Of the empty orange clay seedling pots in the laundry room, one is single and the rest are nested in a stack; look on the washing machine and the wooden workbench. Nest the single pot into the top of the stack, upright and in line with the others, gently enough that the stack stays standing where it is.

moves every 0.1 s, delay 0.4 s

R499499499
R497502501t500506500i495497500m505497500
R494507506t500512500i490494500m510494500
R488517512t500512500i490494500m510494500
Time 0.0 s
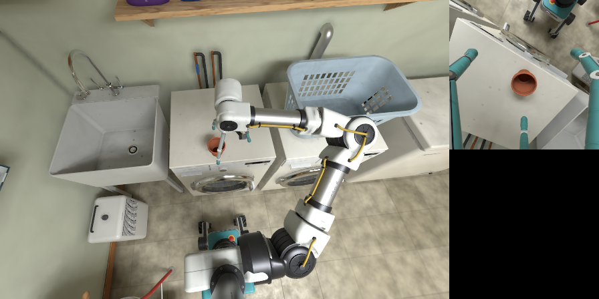C565 R505672336500600500401500487175t500404700i583548700m417548700e592613311 E492565

R483526519t500511500i491495500m509495500
R479534525t500511500i490495500m510495500
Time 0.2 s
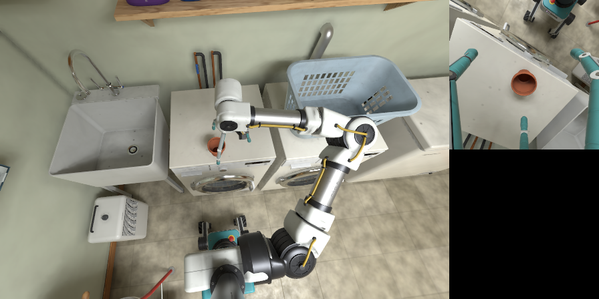C565 R505672336500600500401500487175t500404700i583548700m417548700e592613311 E492565

R477540527t500510500i491495500m509495500e479518517
R478542526t500508501i489494502m511494502e480519516
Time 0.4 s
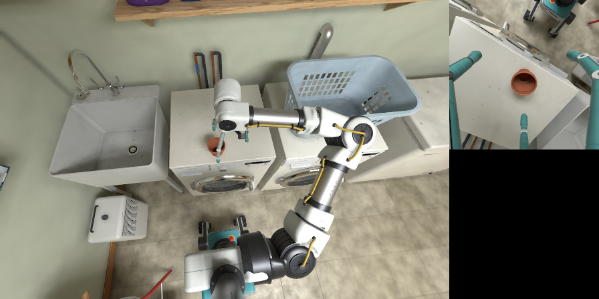C565 R504673337500600500401500487160t500414700i575543700m425543700e591613312 E492565

R480541523t500501500i500499500m500499500
R484535518t500504500i496497500m504497500
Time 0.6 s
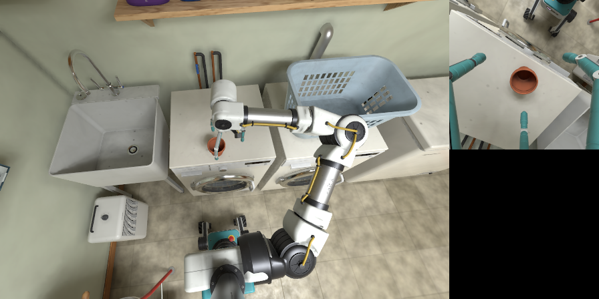C565 R501679341500600499401500487148t500420700i570540700m430540700e588615315 E492565

R489527512t500515500i482490500m518490500
R493517506t500499499i501501499m499501499
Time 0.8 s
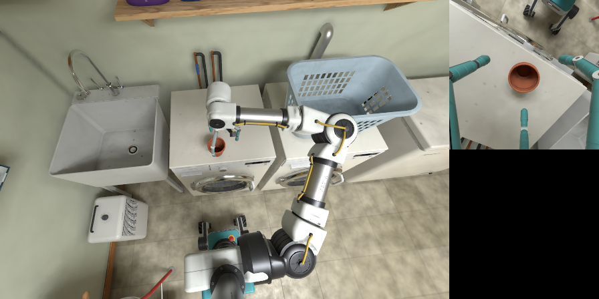C565 R497686346500600499401500487133t500427700i563537700m437537700e584619318 E492565

Rt500494499
hold
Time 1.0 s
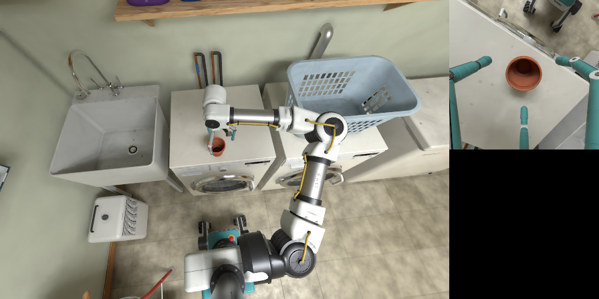C565 R493694350500600499401500487129t500429700i561535701m439535701e581622321 E492565

hold
hold
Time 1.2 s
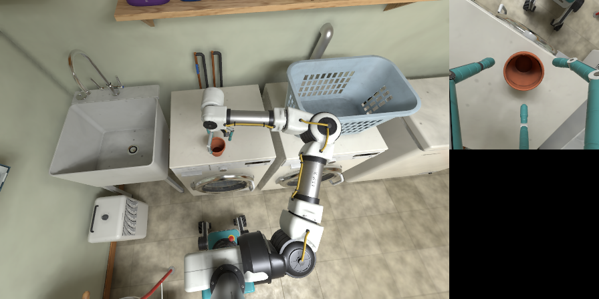C565 R492699353500600499401500487106t500438700i550529701m450529701e578625322 E492565

hold
hold
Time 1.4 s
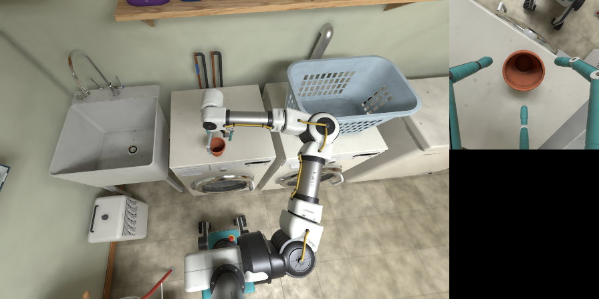C565 R491700353500600500401500487127t500430699i560535700m440535700e578627323 E492565

R499498498
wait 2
R499498498
hold
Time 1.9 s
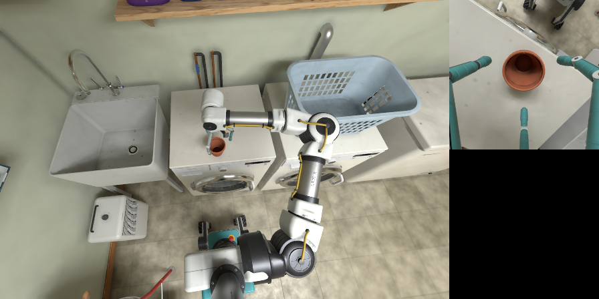C565 R491700353500600500401500487130t500429699i562536699m438536699e578627323 E492565

hold
R499500499t500501500i499500500m501500500
R499505500t500506500i496497500m504497500
R499513500
R500522500t500506500i496497500m504497500
R500527499i497498500m503498500
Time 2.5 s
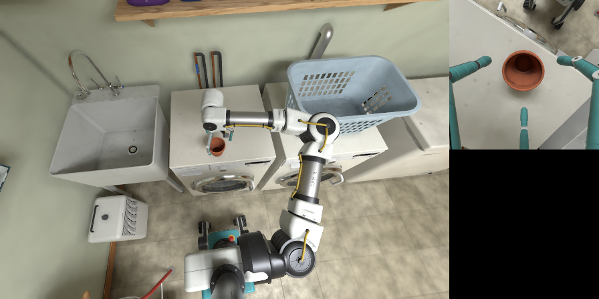C565 R491699353500600500401500487130t500429699i562536699m438536699e578626323 E492565

R500526499t500508501i490495501m510495501
R499522499t500502500i498499500m502499500e501508502
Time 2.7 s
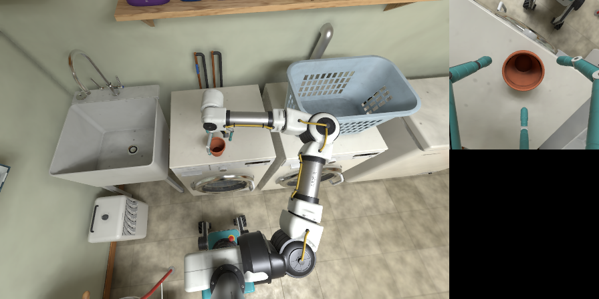C565 R491700353500600500401500487127t500431699i561535699m439535699e578627323 E492565

R499517499t500498500e500508502
R499514498e499507502
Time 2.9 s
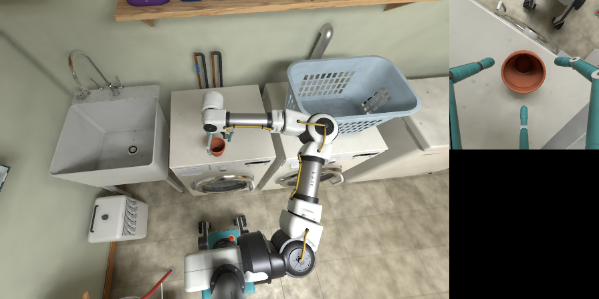C565 R491704353500600500401500487120t500435699i558533699m442533699e578629324 E492565

R499508498t500498500
hold
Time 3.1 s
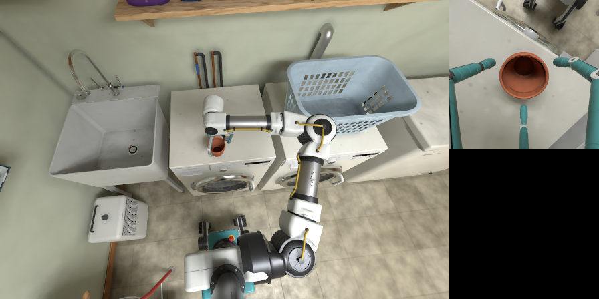C565 R491709353500600500401500487112t500438699i554531700m446531700e578632324 E492565

hold
Rt500503500i497499500m503499500
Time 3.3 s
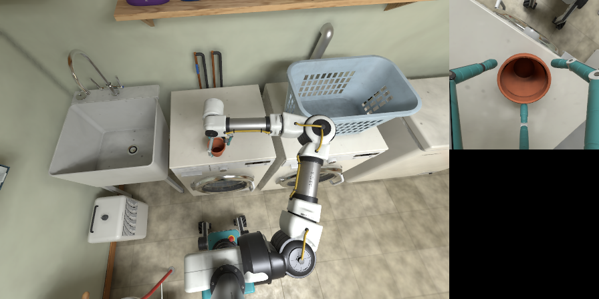C565 R491713353500600500401500487112t500437699i554531700m446531700e578633324 E492565

Rt500508500i492496500m508496500
Rt500512500i489494500m511494500
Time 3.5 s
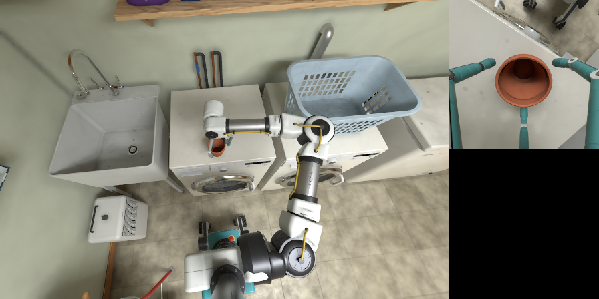C565 R491714353500600500401500487114t500437699i554531699m446531699e578633324 E492565

Rt500512500i490494500m510494500
Rt500504500i495497500m505497500
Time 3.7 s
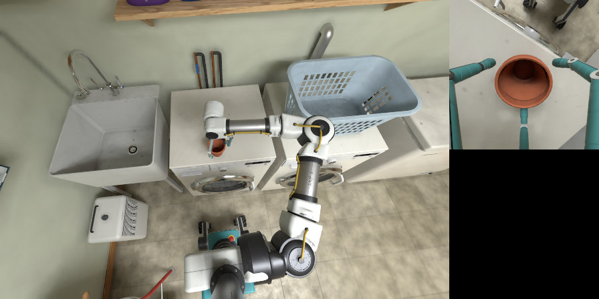C565 R491714353500600500401500487114t500437699i554531699m446531699e578633324 E492565

Rt500508499i490494499m510494499
Rt500512499i484490498m516491498
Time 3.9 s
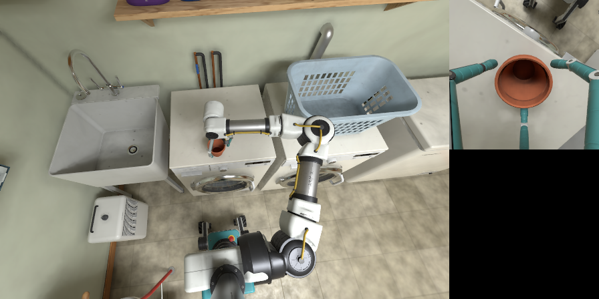C565 R491714353500600500401500487102t500442699i549529699m451529699e578633324 E492565

Rt500513499i484490498m516490498
Rm515491498
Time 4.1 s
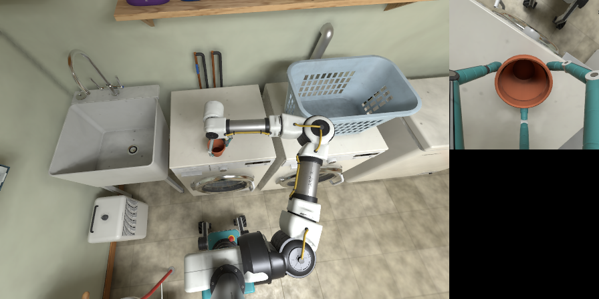C565 R491714353500600500401500487088t500450700i544525699m456525699e578633324 E492565

R499498499
Rt500510499i486492499m513492499
Ri487492499m512493499
Rt500509499i488492499m511493499
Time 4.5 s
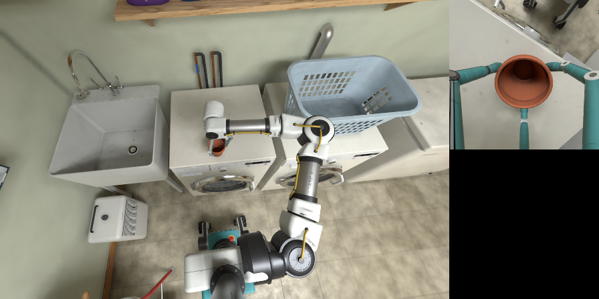C565 R491715352500600500401500487084t500452699i542524699m459524699e578633324 E492565

hold
R499497499
R499491499
R499482499
R499468499
R499454498
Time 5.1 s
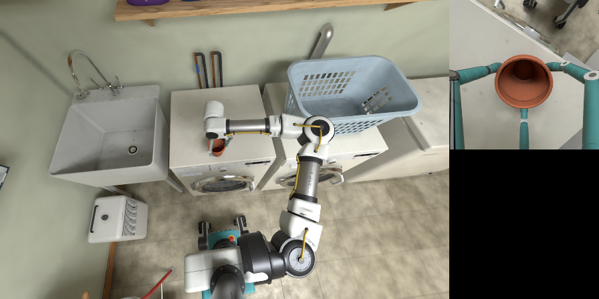C565 R491714353500600500401500487084t500451699i542524699m459524699e578633324 E492565

R500444495e500474492
R501439491e500470490
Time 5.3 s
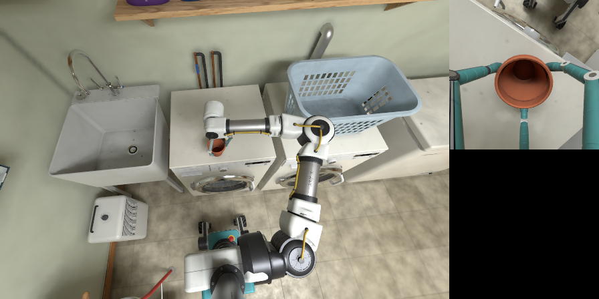C565 R491714353500600500401500487084t500451699i542524699m459524699e578633324 E492565

R503437486e502469488
R504437481500499499500
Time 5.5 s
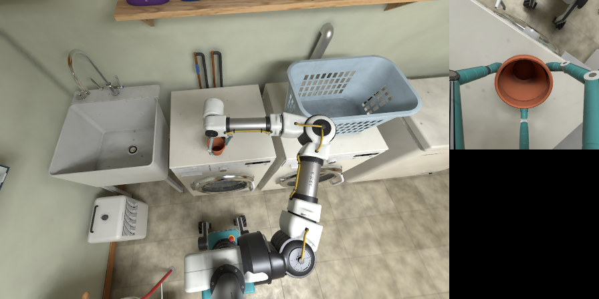C565 R491709353500600500401500487084t500451699i542524699m459524699e578631324 E492565

R506440476
R506442472
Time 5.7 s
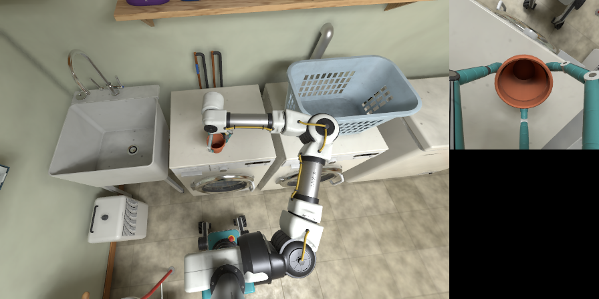C565 R491700352500600500401500487084t500451699i542524699m459524699e578627322 E492565

R507442470e507474484
R507443469e506472482
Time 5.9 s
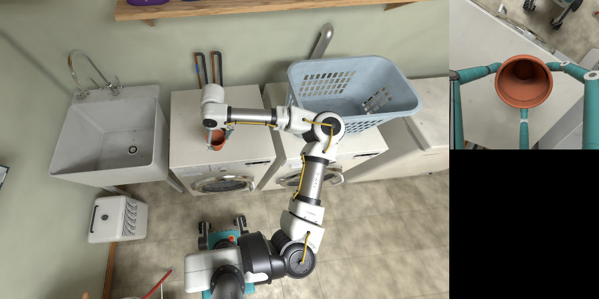C565 R492689350500600500401500487084t500451699i542524699m459524699e579621320 E492565

R507445470
R506449473
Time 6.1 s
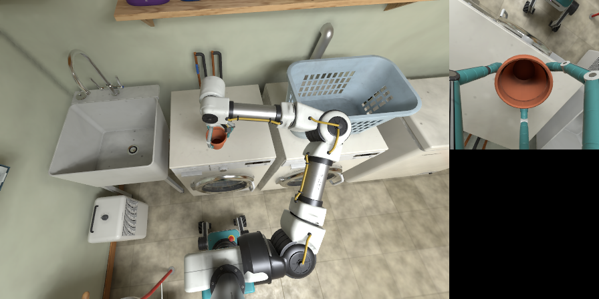C565 R493678347500600500401500486084t500451699i542524699m459524699e580616318 E492565

R504459478
R503470484
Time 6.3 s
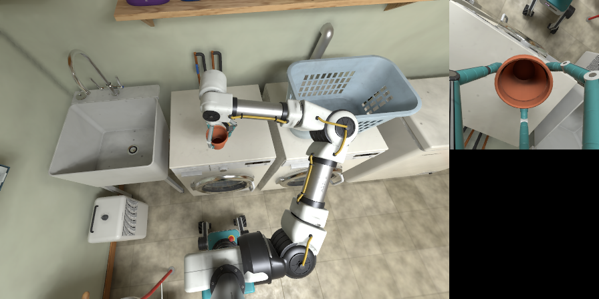C565 R495668342500600500401500486084t500451699i542524699m459524699e581611315 E492565

R501483490
hold
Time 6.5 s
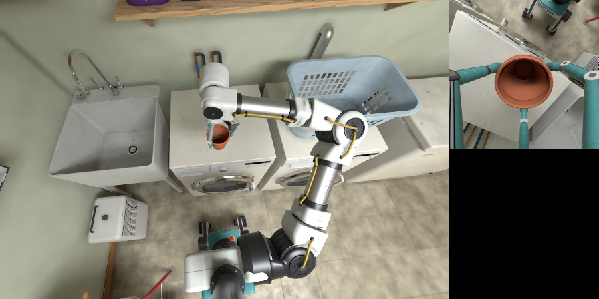C565 R496659337500600500401500486084t500451699i542524699m459524699e582606312 E492565

hold
hold
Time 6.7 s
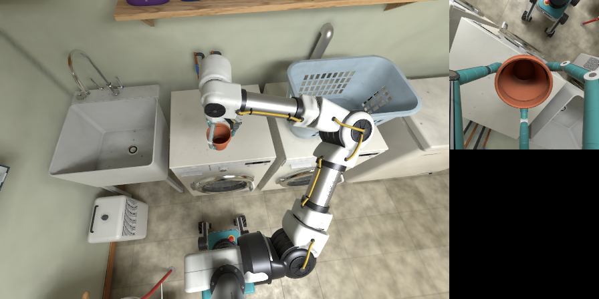C565 R497651333500600500401500486084t500451699i542524699m459524699e582602310 E492565

E499500
E489498
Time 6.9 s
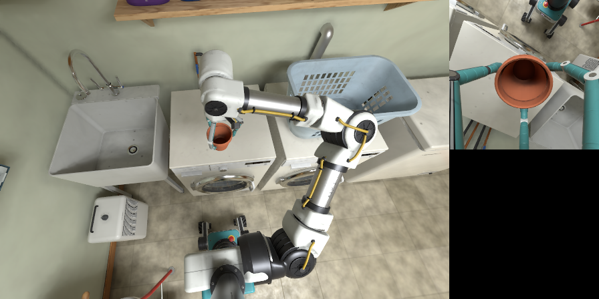C565 R498647331500600500401500486084t500451699i542524699m459524699e582601308 E492565

E471495
E446490
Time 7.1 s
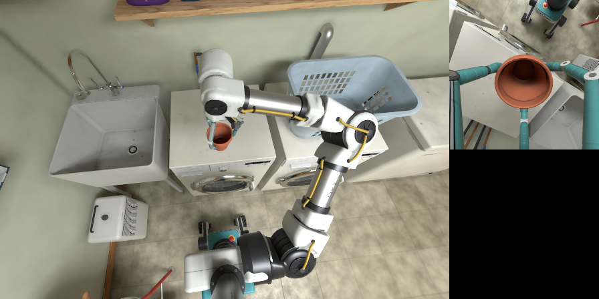C565 R498647330500600500401500486084t500451699i542524699m459524699e582601308 E492565

E421485
R499498499501500500500 E396481
E374477
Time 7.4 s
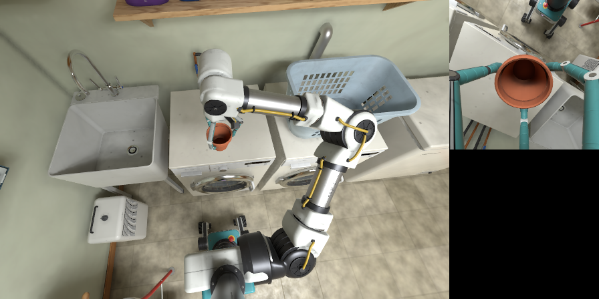C565 R497647330500600500401500485084t500451699i542524699m459524699e581601309 E492565

E355474
Ri489491499m511494499 E341471
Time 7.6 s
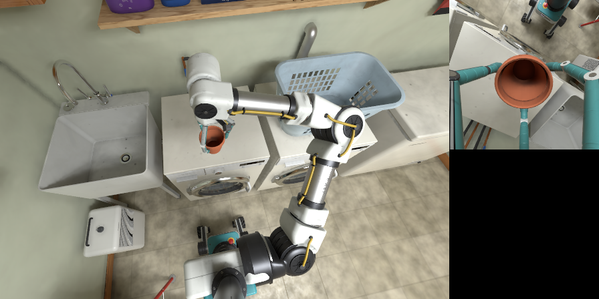C564 R487647329500600500403500476084t500451699i542524699m459524699e573601316 E486564

R500499498 E331469
E326468
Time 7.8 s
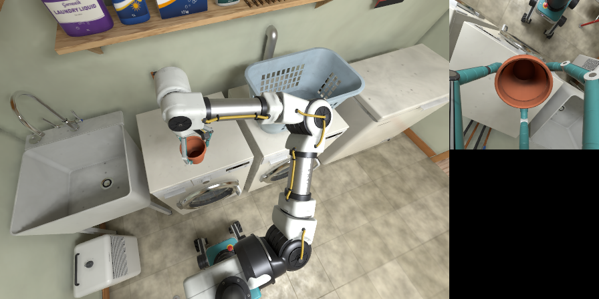C562 R468648323500600500410500456084t500451699i542524699m459524699e554602328 E474561

E325469
E330470
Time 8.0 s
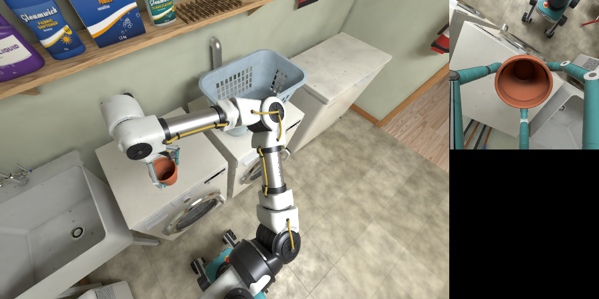C559 R442649308500600501427501431084t500451699i542524699m459524699e523603338 E457558

E339471
Ri488493499m511493499 E353473
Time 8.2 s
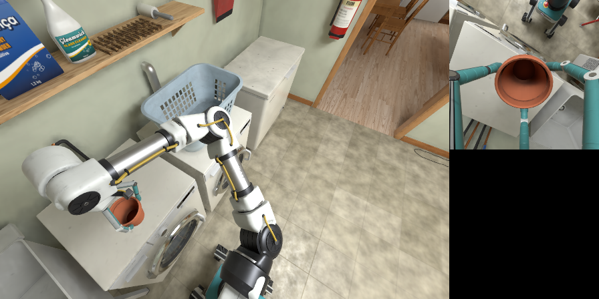C554 R414650271500600501466501406084t500451699i542524699m459524699e473604335 E430553

E371476
E393481
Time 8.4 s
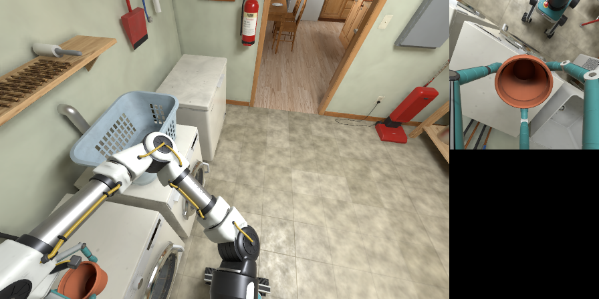C551 R406652244499600501494501400084t500451699i542523699m459524699e444605322 E414550

R502498500 E418485
E445490
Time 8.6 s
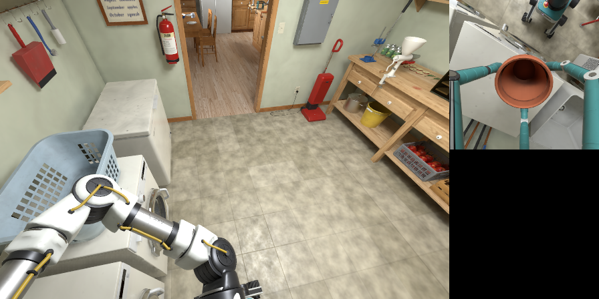C547 R407653207499600500531501405084t500451699i542523699m459524699e414607294 E393547

hold
hold
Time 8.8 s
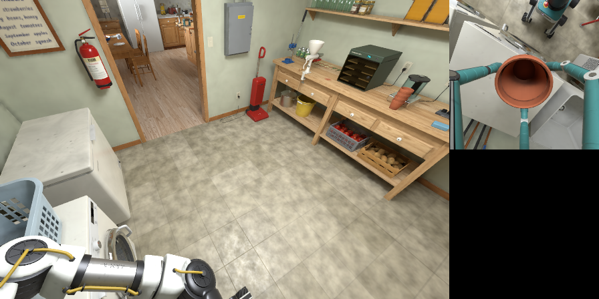C543 R418654179499600500558501418084t500451699i542524699m459524699e399608264 E375543

hold
hold
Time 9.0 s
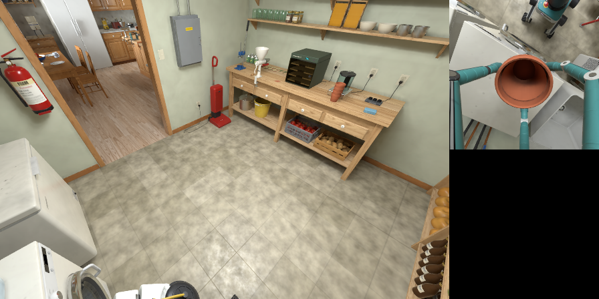C541 R430655162499600500573501432084t500451699i542524699m459524699e394609241 E363541

hold
Rm510492499
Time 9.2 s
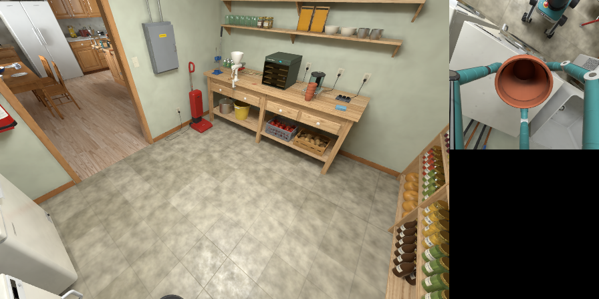C540 R436655156499600500579501439084t500451699i542524699m459524699e393609232 E358540

hold
E502500
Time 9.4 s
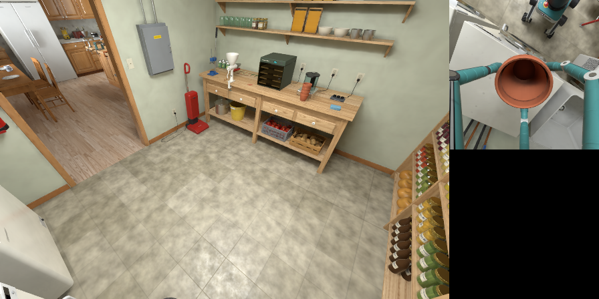C540 R437655155499600500580501440084t500451699i542524699m459524699e393609230 E357540

E513501
E532501
E556502
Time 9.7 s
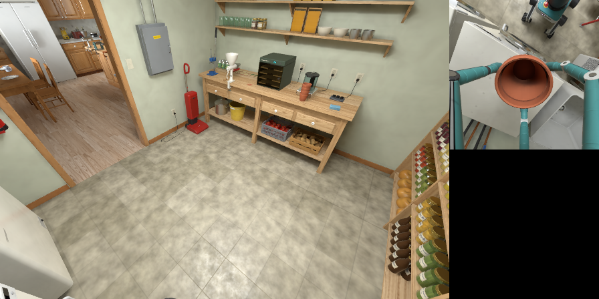C540 R437655155499600500580501440084t500451699i542524699m459524699e393609230 E357540

E580503
E603505
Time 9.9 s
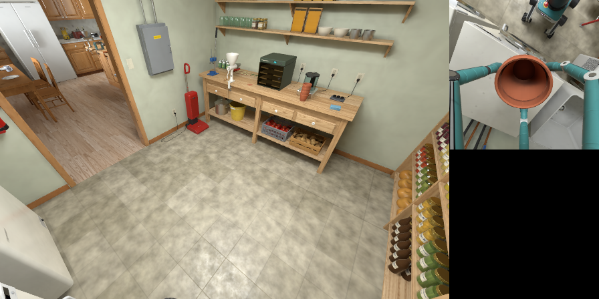C540 R436655155499600500580501439084t500451699i542524699m458524699e393609231 E358540

E624506
E642506
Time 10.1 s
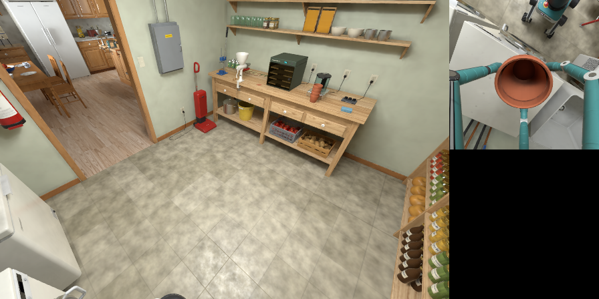C540 R431655160499600500575501434084t500451699i542524699m458524699e394609239 E362540

E656506
E667507
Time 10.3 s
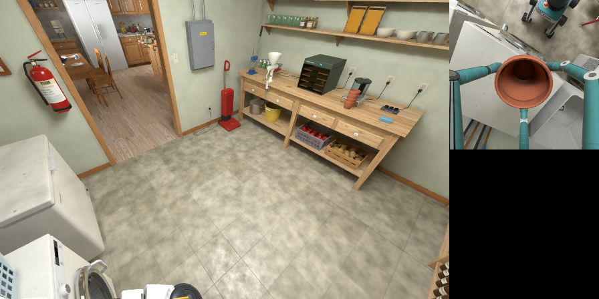C541 R420655174499600500562501421084t500451699i542524699m458524699e397609258 E372541

E675508
E680508
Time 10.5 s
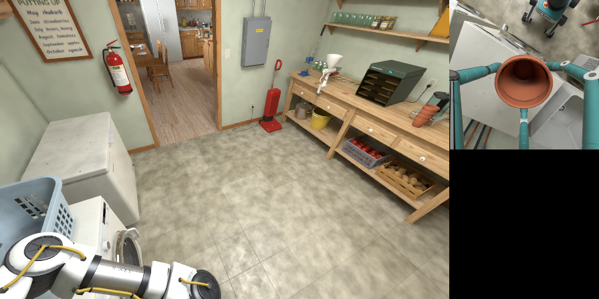C542 R409655199499600500538501407084t500451699i542524699m458524699e410609286 E388541

E680508
Ri488492498m511494498 E675507
